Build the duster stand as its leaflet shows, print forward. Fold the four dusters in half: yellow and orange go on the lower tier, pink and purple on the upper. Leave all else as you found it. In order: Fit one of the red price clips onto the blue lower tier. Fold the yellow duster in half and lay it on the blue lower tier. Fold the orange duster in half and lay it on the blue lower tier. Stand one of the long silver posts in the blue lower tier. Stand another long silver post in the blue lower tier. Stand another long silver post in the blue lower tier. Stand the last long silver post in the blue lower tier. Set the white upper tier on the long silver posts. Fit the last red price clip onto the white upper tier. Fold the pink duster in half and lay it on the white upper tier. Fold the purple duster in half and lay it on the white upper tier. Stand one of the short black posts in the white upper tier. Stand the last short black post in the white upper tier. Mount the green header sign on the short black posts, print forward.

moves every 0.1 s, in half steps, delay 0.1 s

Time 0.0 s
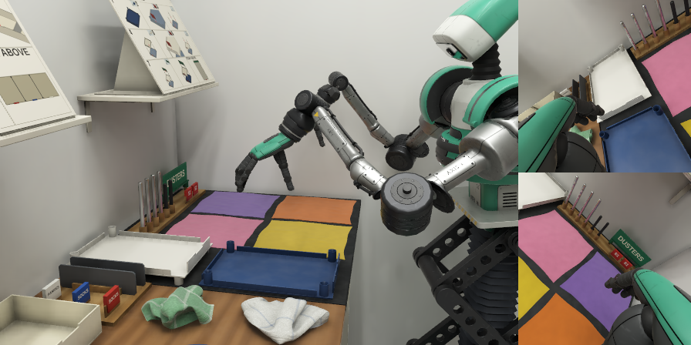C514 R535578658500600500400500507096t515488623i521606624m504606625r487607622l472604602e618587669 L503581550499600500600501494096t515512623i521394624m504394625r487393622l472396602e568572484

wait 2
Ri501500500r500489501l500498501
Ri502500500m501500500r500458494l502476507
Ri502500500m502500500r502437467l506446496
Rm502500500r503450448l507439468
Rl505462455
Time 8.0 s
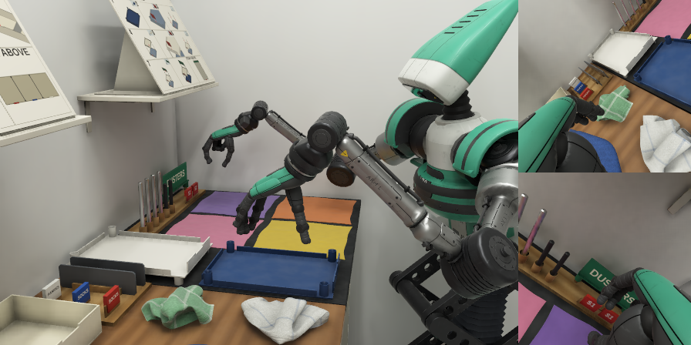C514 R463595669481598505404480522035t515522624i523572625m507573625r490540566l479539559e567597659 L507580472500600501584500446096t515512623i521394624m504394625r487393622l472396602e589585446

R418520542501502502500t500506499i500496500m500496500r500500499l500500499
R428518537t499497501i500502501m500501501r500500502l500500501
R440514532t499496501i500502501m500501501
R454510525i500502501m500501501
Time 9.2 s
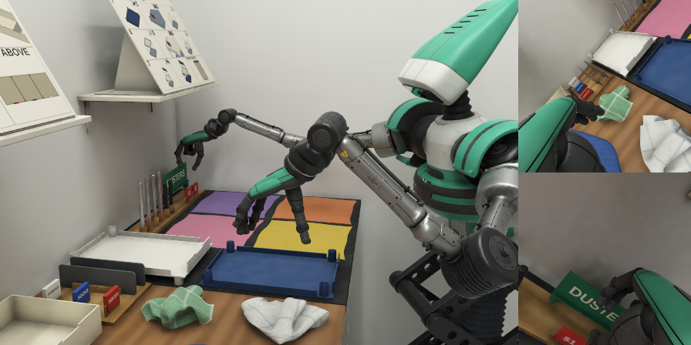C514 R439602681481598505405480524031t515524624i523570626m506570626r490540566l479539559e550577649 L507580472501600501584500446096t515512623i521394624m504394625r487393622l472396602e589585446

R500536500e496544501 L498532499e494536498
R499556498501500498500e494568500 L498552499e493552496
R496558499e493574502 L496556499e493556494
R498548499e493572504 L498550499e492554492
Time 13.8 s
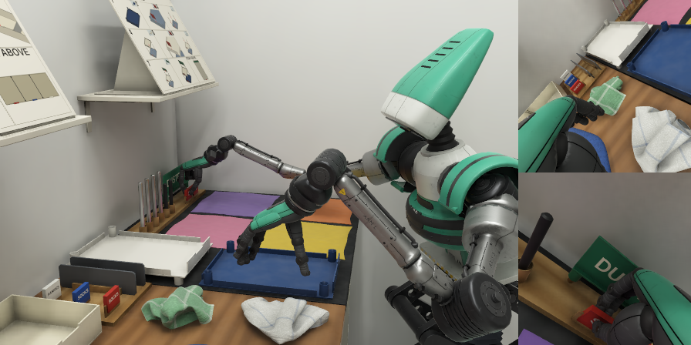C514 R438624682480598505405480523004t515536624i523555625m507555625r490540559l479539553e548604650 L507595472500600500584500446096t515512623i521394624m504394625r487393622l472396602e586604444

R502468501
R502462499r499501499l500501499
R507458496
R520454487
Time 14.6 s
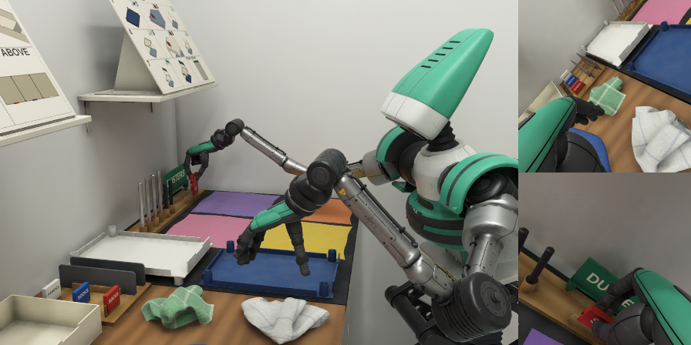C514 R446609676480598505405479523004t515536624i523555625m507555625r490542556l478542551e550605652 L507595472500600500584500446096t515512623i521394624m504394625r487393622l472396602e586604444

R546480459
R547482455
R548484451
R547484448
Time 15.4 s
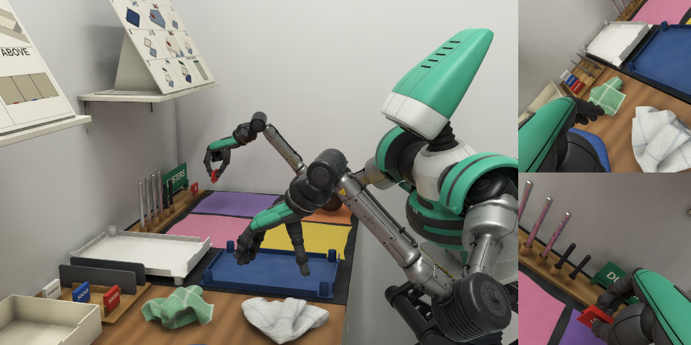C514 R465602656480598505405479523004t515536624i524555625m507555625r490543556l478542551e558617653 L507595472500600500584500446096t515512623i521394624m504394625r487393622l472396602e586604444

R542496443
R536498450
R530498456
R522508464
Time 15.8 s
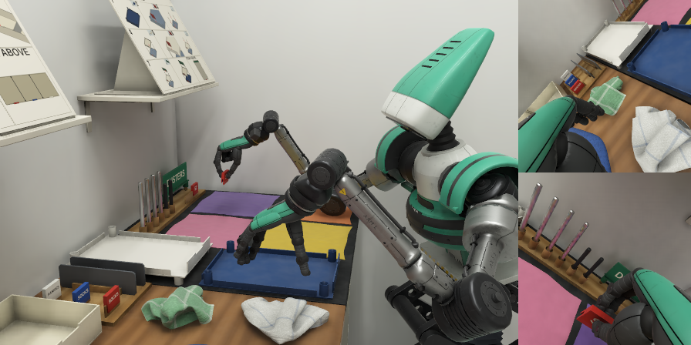C514 R473599645479598506405478523004t515536624i524555625m507555625r490543556l478542551e560620651 L507595471500600500584500446096t515512623i521394624m504394625r487393622l472396602e586603444

R499502504500500500500
R499500502
hold
hold
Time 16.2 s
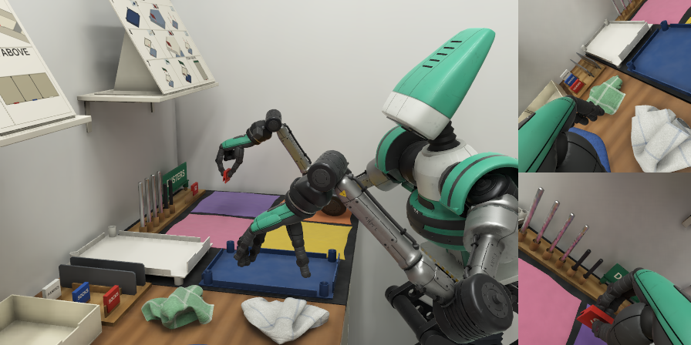C514 R474598645478597506405477523004t515536624i524555625m507555625r490543556l478542551e560620651 L507596471500600500584500446096t515512623i521394624m504394625r487393622l472396602e586604444

hold
R497502503500500500500
Re507492514
Re511486528
R499500504e514480533
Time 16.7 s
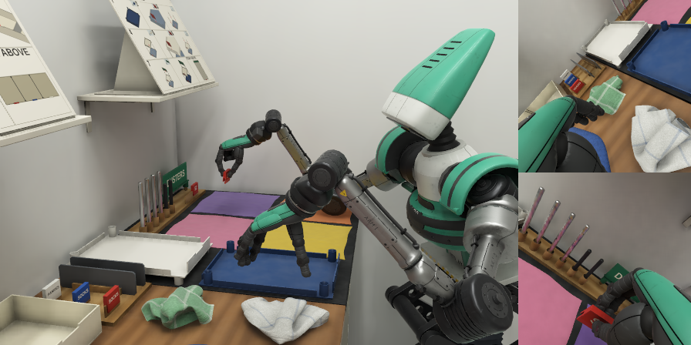C514 R474599645478597507405477523004t515536624i524555625m507555625r490543556l478542551e560620652 L507596471500600500584500446096t515512623i521394624m504394625r487393622l472396602e586604444

Re511486522 L502496501
hold
hold
hold
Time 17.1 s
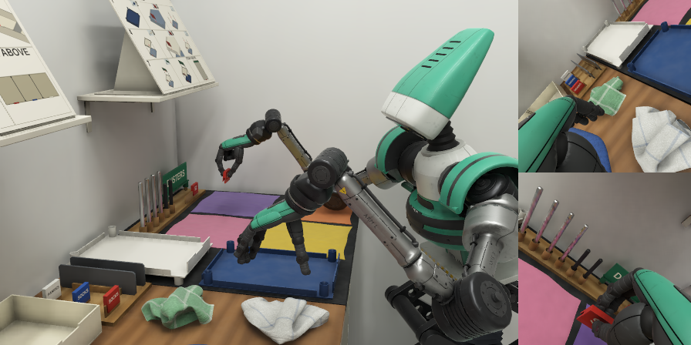C514 R474598645478597506405477523004t515536624i524555625m507555625r490543556l478542551e562617657 L507595471500600500584500446096t515512623i521394624m504394625r487393622l472396602e586603444

R500500500
R502492501 L502494501
R502478501e503482497 L504480501e504480501
R504462501499500502500e509464496 L504464501499500502500e510460503
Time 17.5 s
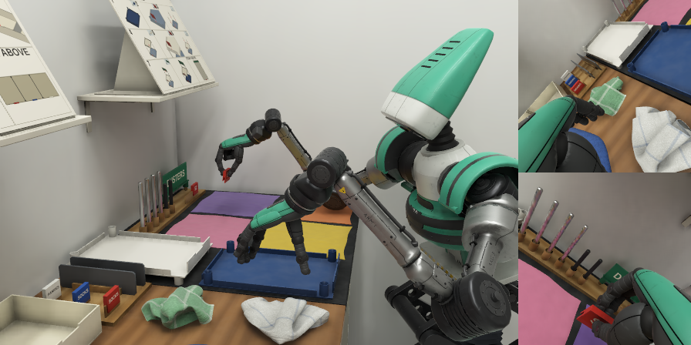C514 R474597645478597506405477523004t515536624i524555625m507555625r490543556l478542551e562617657 L507594472500600500584500446096t515512623i521394624m504394625r487393622l472396602e585603444

R504446501e512448495 L504448501e513446506
R504444499e508444492 L504446501e508444508
R500444500e506442491 L500444500e506442508
R500454500e510448494 L498452499e509446506
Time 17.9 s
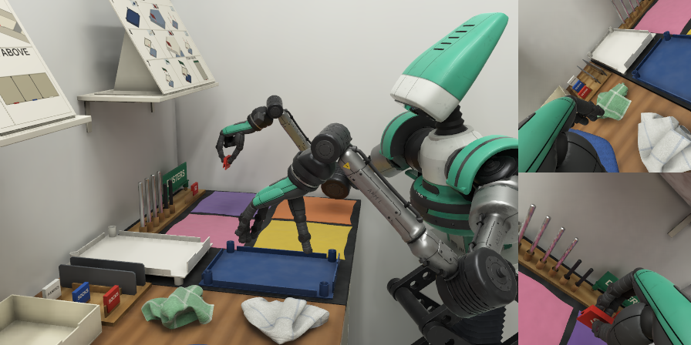C514 R474586645477597506406476523004t515536624i524555625m507555625r490543556l478542551e563607656 L508583472499600500584501446096t515512623i521394624m504394625r487393622l472396602e587593445

R500460500e512452495 L498460499e509450506
R500460500e512454495 L500460500e511454507
R500458500e510452494 L500458500e511452507
R500460500e510454492 L500462500e509454506
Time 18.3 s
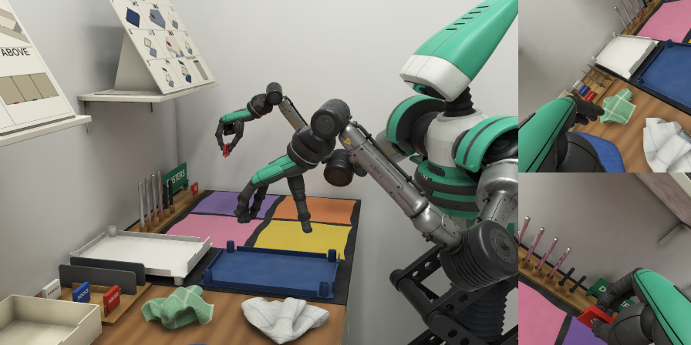C514 R474577645477597506406476523004t515536624i524555625m507555625r490543556l478542551e565596655 L507574472499600500584501446096t515512623i521394624m504394625r487393622l472396602e588582446

R500460500e508454492 L500462500e508454508
R498462499e510454494 L500460500e508454508
R498462499i499494498m499491495e510452494 L500460500e506452508
R498462499e508454492 L498462499e506454508
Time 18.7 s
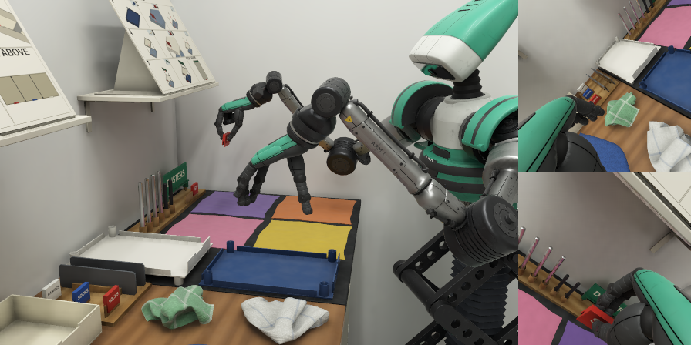C514 R474569645477597506406477523004t515536624i524555625m507555625r490543556l478542551e566587653 L507565472499600500584501446096t515512623i521394624m504394625r487393622l472396602e590572448

R500466500e508458492 L498468499e508456508
R500480500e510468492 L498480499e509466506
R498494499501500498500 L498494501501500498500
R498502499
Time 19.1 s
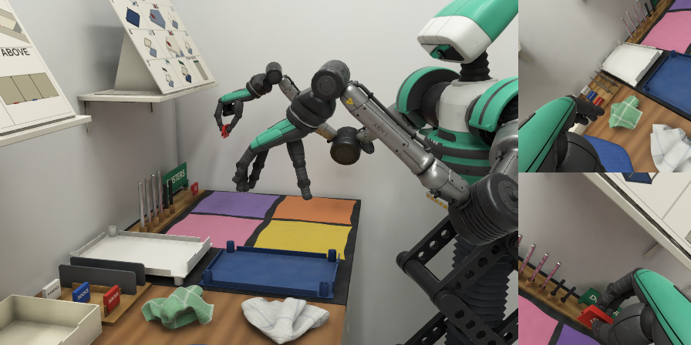C514 R474563645477597506406477523004t516536624i524555625m507554625r490543556l478542551e568578652 L507560471499600500584501446096t515512623i521394624m504394625r487393622l472396602e591563449

hold
L501496498
L502496499
B499500500
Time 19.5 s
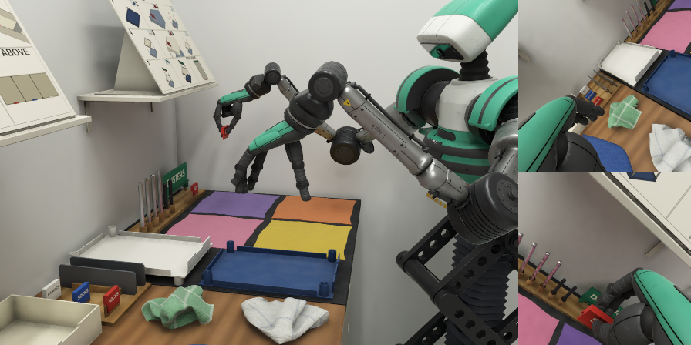C514 R473564645478597506405478523004t516536624i524555625m507554625r490543556l478542551e568578651 L507560472500600500584500446096t515512623i521394624m504394625r487393622l472396602e591563450

B491503500
B477509500
B462515500
B455517500
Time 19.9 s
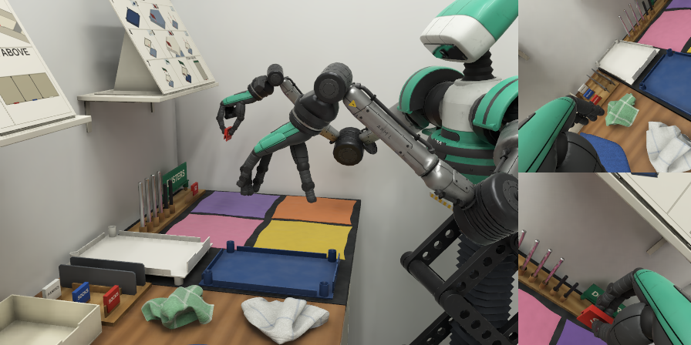C514 R477565644479598506405478523004t516536624i524555625m507554625r490543556l478542551e572578650 L511561471501600500584499446096t515512623i521394624m504394625r487393622l472396602e595563449

B455517500
B464513500
B480507499
hold
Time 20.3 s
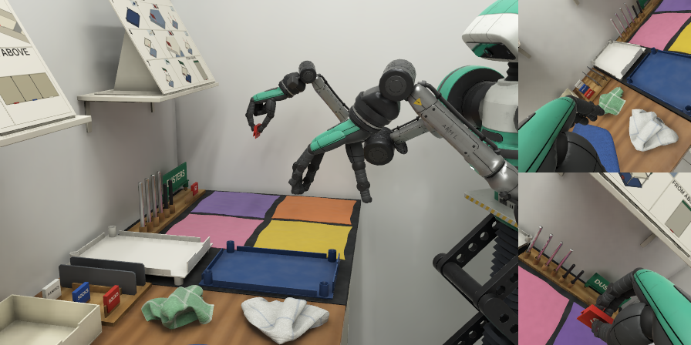C514 R499562639477597506406476523004t516536624i524555625m507554625r490543556l478542551e591578646 L533559465499600501584501446096t515512623i521394624m504394625r487393622l472396602e614563444

hold
hold
hold
hold
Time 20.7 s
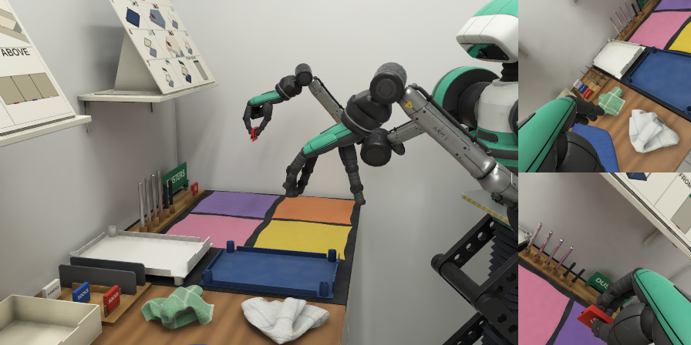C514 R496564640479598506405478523004t516536624i524555625m507554625r490543556l478542551e592578646 L529561467501600500584500446096t515512623i521394624m504394625r487393622l472396602e614563444

hold
hold
hold
hold
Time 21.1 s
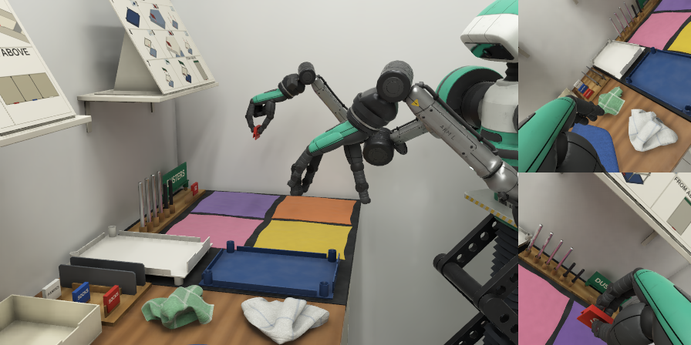C514 R497563640478597506405477523004t516536624i524555625m507554625r490543556l478542551e592578646 L531560466500600500584500446096t515512623i521394624m504394625r487393622l472396602e615563444

hold
R507498488
R512500476
R519502461 L500500500
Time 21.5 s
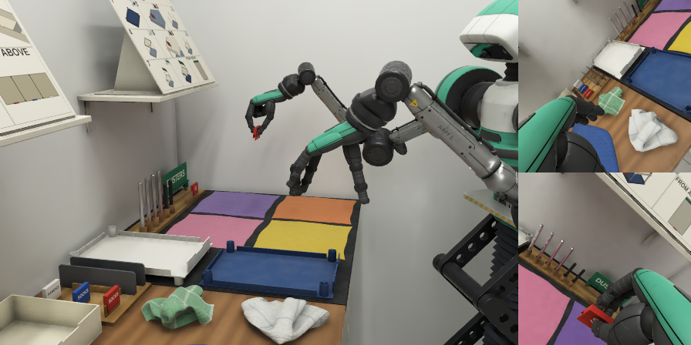C514 R498563639478597506405477523004t516536624i524555625m507554625r490543556l478542551e592578646 L531560466500600500584500446096t515512623i521394624m504394625r487393622l472396602e615563444

R522502450
R530504435
R535506424
R540514411
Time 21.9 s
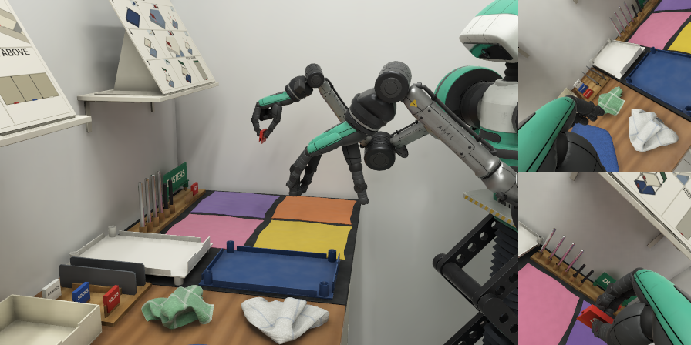C514 R503564627478597506406477523004t516536624i524555625m507554625r490543556l478542551e593580643 L530560466500600500584500446096t515512623i521394624m504394625r487393622l472396602e615563444

R542518406
R543522402
R542526404
R544530406499498498500
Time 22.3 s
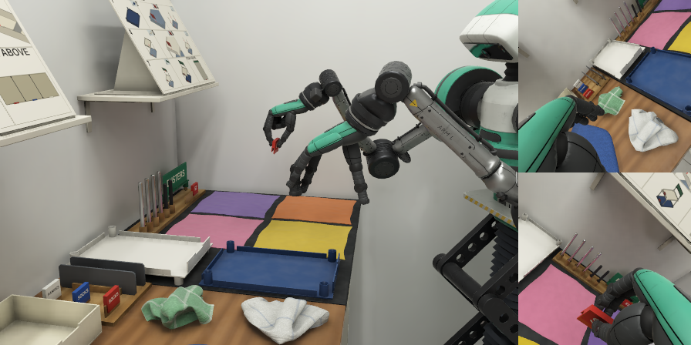C514 R512568608478597506406477523004t516536624i524555625m507554625r490543556l478542551e593585637 L530560466500600500584500446096t515512623i521394624m504394625r487393622l472396602e615563444

R543532408
R541536409
R538540411
R538542413
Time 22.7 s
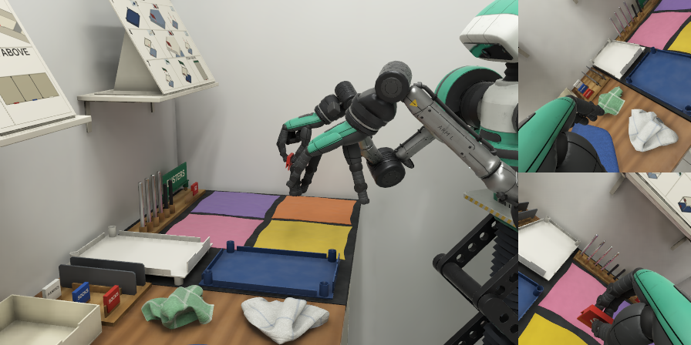C514 R521575589479598506405478523004t516536624i524555625m507554625r490543556l478542551e594590629 L530560466500600500584500446096t515512623i521394624m504394625r487393622l472396602e615563444

R537544417e509518467
R536546419e511516468
R536548421e512518464
R536550421499500498500e514518462
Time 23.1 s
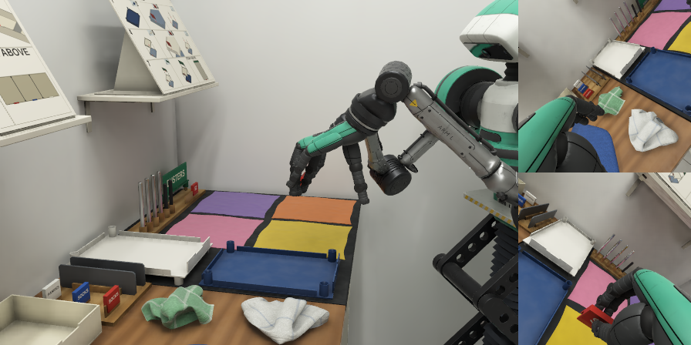C514 R529585571479598506405478523004t516536624i524555625m507554625r490543556l478542551e596594622 L530560466500600500584500446096t515512623i521394624m504394625r487393622l472396602e615563444

R535552422e514518462
R533550424498498499500
R532552426i498494498m498492497
R532552428
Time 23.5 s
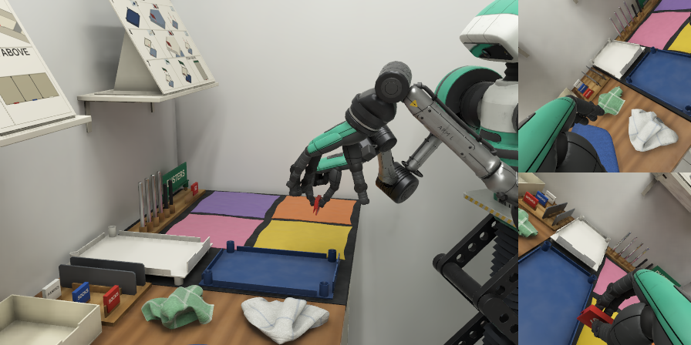C514 R536596555479598505405479522004t516536624i524555625m507554625r490543556l478542551e599598614 L530560466500600500584500446096t515512623i521394624m504394625r487393622l472396602e615563444

R531556432
R527556439
R522556450
R519550460
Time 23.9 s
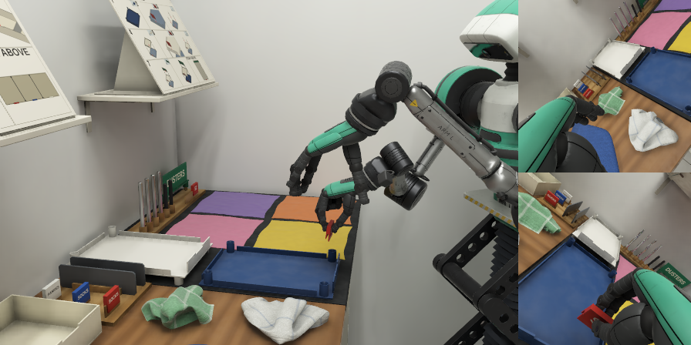C514 R542607542480598505405479522004t516536624i524556625m506554625r490543556l478542551e604601607 L530560466500600500584500446096t515512623i521394624m504394625r487393622l472396602e615563444

R515544469
R511534476
R507524483e501502496
R505512491
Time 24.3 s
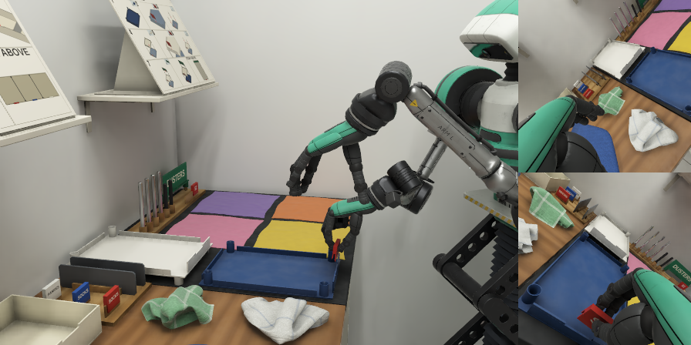C514 R545616536480598505405479522004t516536624i524556625m506554625r490543556l478542551e607603603 L530560466500600500584500446096t515512623i521394624m504394625r487393622l472396602e615563444

hold
hold
R499500502499498498500t501521492i498490496m500491495
R500504500t503533484i497484493m499485491r500499501l501500501
R498508499499496496500t504539479i496481491m499482489
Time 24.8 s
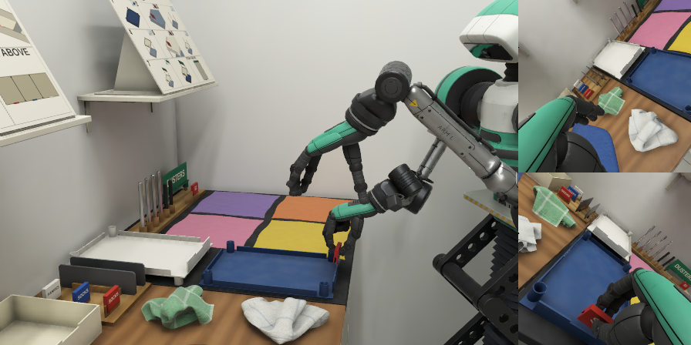C514 R545617535480598505405480522004t516536624i524555625m506554625r490543556l478542551e607603603 L530560466500600500584500446096t515512623i521394624m504394625r487393622l472396602e615563444

R498510499500494494500t504540478m497481488
R498512501498492493500m496480488r500501499
R498512501498492493500i498480491m498481489l500500499
R498510501500494494500i499479490
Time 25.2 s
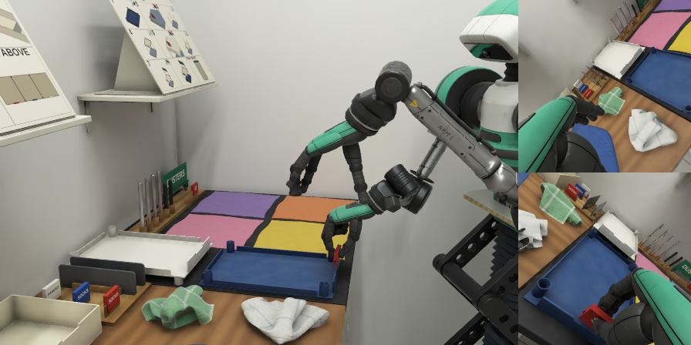C514 R545619535484599503403484518003t515537624i520555625m506553625r490543557l479542552e607603604 L530560466500600500584500446096t515512623i521394624m504394625r487393622l472396602e615563444

R499506502499496496500
R500502500
hold
hold
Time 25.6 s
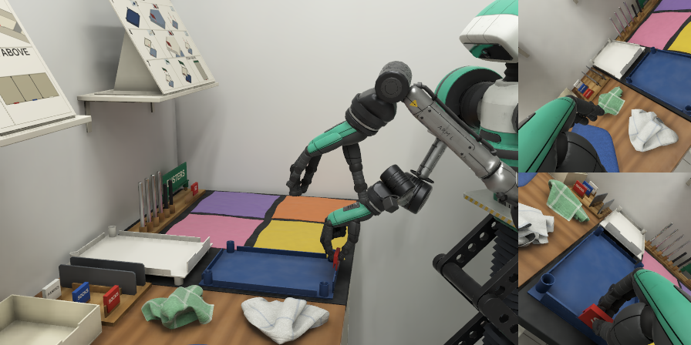C514 R545621535487599502402487515003t515537624i521555625m506553625r490543556l478542551e607603605 L530560466500600500584500446096t515512623i521394624m504394625r487393622l472396602e615563444

R500500500500498500500
R501500498
R501500498501496498500
R501498498499496496500
R500498500499494496500t503539478
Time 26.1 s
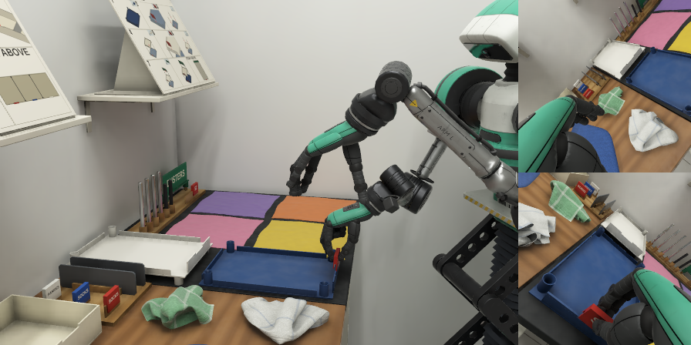C514 R545621535487599502402487513003t515537624i521555625m506553625r490543556l478542551e607603605 L530560466500600500584500446096t515512623i521394624m504394625r487393622l472396602e615563444

hold
R500504500501496498500
R500508500
R500510500
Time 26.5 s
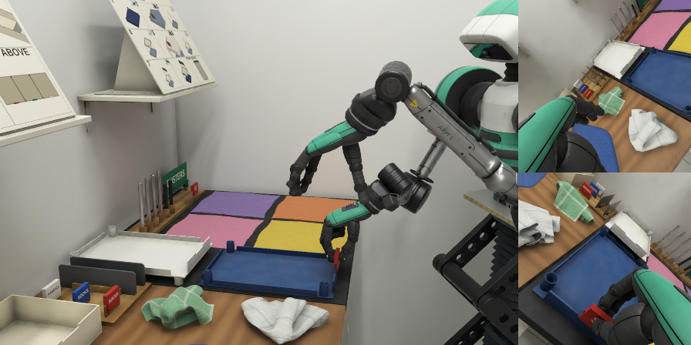C514 R545621534490599501401490510003t515537624i521555625m506553625r490543556l478542551e607603606 L530560466500600500584500446096t515512623i521394624m504394625r487393622l472396602e615563444

R500510500
hold
R502502501
hold
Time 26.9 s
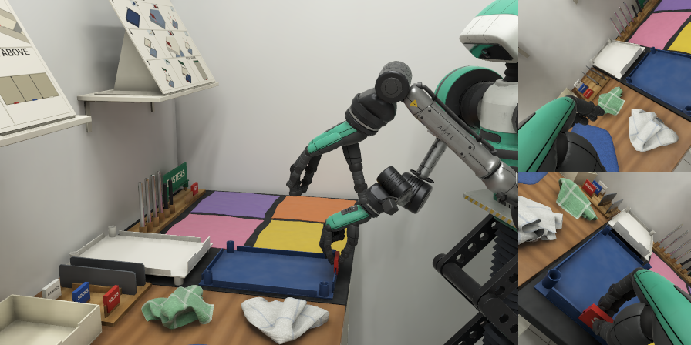C514 R545623534490599501401490510003t515537624i521555625m506553625r490543556l478542551e608603606 L530560466500600500584500446096t515512623i521394624m504394625r487393622l472396602e615563444

hold
R500502500
R500504500
R500506500
R500508500t502539478
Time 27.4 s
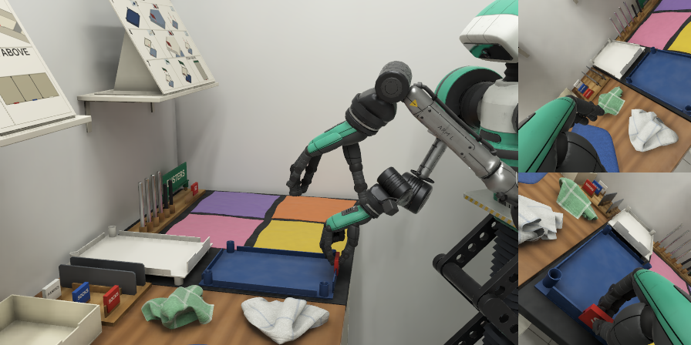C514 R545623534490599501401490510003t515537624i521555625m506553625r490543556l478542551e608603606 L530560466500600500584500446096t515512623i521394624m504394625r487393622l472396602e615563444

R500510500
R500510500
R500508500
R502508501
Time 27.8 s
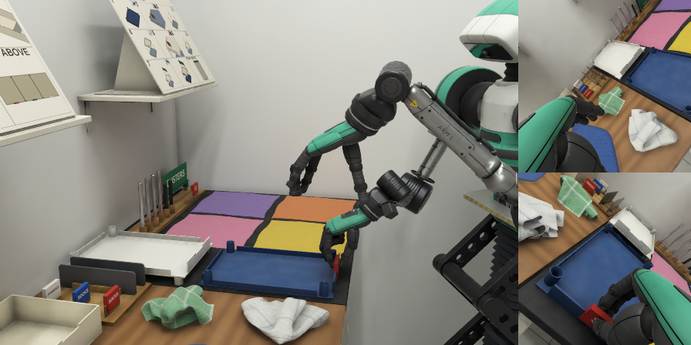C514 R545625534490599501401490510003t515537624i521555625m506553625r490543556l478542551e608604606 L530560466500600500584500446096t515512623i521394624m504394625r487393622l472396602e615563444

R502508501
R500506500
hold
hold
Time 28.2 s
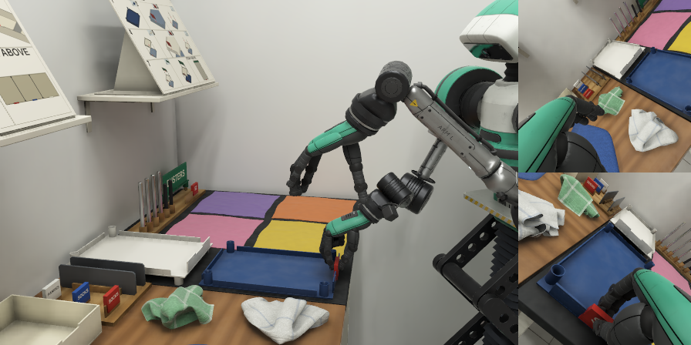C514 R545626534490599501401490510002t515537624i521555625m506553625r490543556l478542551e609604607 L531560466500600500584500446096t515512623i521394624m504394625r487393622l472396602e615563444

Rt502538479
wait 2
R502506501t502539478i498479490
R502508501
R500512500
R500514500
hold
R500516500
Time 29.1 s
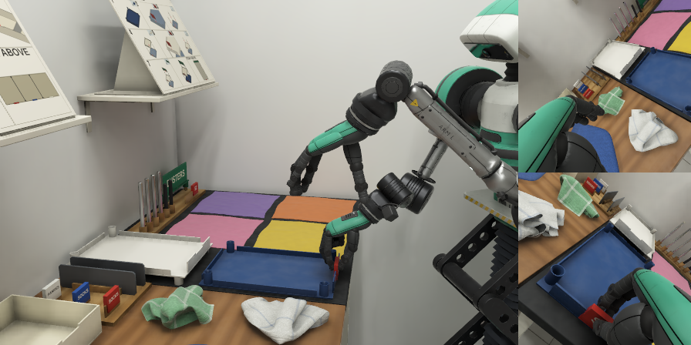C514 R545626534489599500401489510002t515537624i523555625m506553625r490543556l478542551e609604607 L531560466500600500584500446096t515512623i521394624m504394625r487393622l472396602e615563444

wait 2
R502514501
R502510501
R500504500
R500500500
R502496501
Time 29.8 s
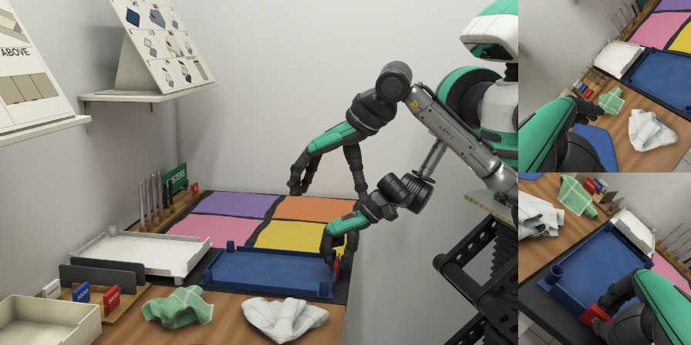C514 R545626534490599501401490510002t515537624i523555625m506554625r490543556l478542551e609604607 L531560466500600500584500446096t515512623i521394624m504394625r487393622l472396602e615563444

R502494501
hold
hold
hold
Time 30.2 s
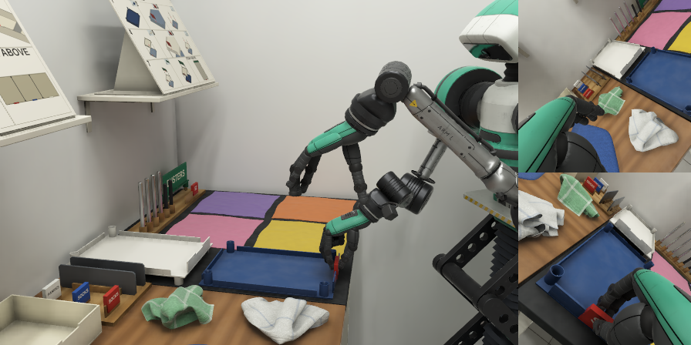C514 R545626534490599501401490510003t515537624i523555625m506554625r490543556l478542551e609604606 L530560466500600500584500446096t515512623i521394624m504394625r487393622l472396602e615563444

R500500500
R500502500
hold
R502502501
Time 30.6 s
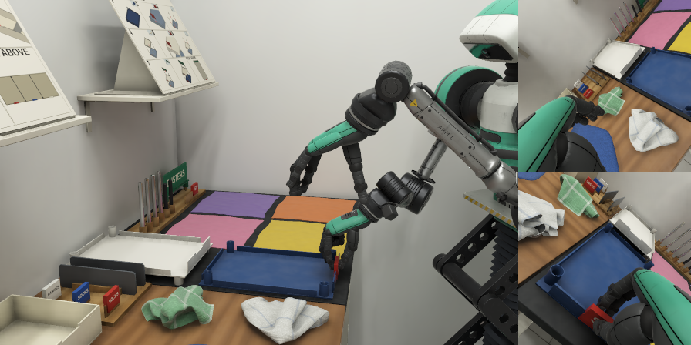C514 R545626534490599501401490510003t515537624i523555625m506554625r490543556l478542551e609604606 L530560466500600500584500446096t515512623i521394624m504394625r487393622l472396602e615563444

hold
Rt501539478i496480490
Rt500531485i498484493m499486492
Rt499511496i498495498m500495498
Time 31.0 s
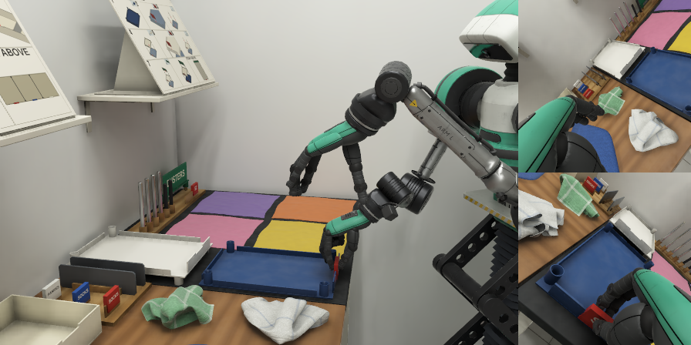C514 R545626535490599501401490510003t515537624i526555625m506553625r490543556l478542551e609604607 L530560466500600500584500446096t515512623i521394624m504394625r487393622l472396602e615563444

Rt499500500i496501500m499501500
Rt498499500i498501500m498501500
R501500498t499499500i499502500m499502500
Rt499499500i500502500m499502500
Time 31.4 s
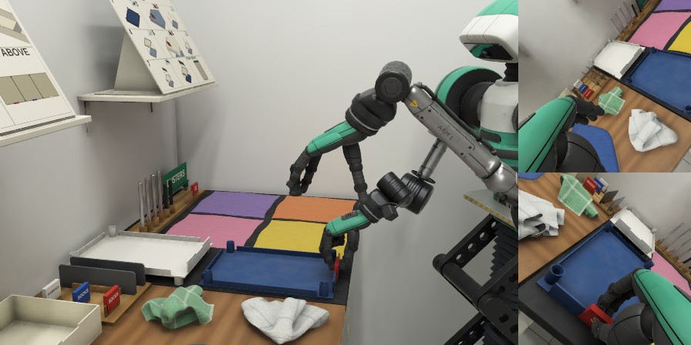C514 R545626534490599501401490510007t515534625i523557626m506555625r490543556l478542551e609604607 L530560466500600500584500446096t515512623i521394624m504394625r487393622l472396602e615563444

Rt499495500i499505500m499507500r500499501l500499501
Rt500490500i500511500m500512500r500499502
Rt500492500i501509500r500498506l501498505
Rm501506500r500499504l500499504
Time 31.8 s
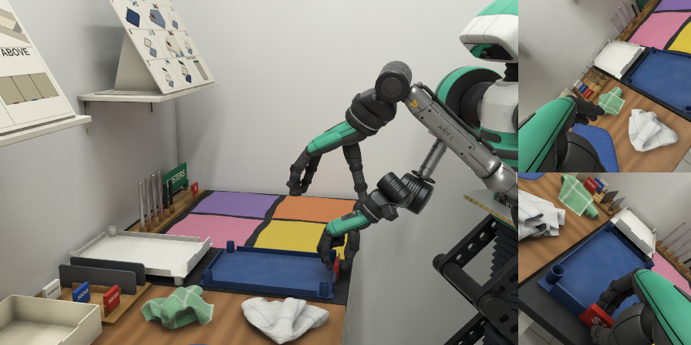C514 R545626534490599501401490510022t515528625i523565626m505565625r490542557l478541552e609604606 L530560466500600500584500446096t515512623i521394624m504394625r487393622l472396602e615563444

Rr500499507l501499506
Rr500499505
Rr500499503l501499503
Rr500500502
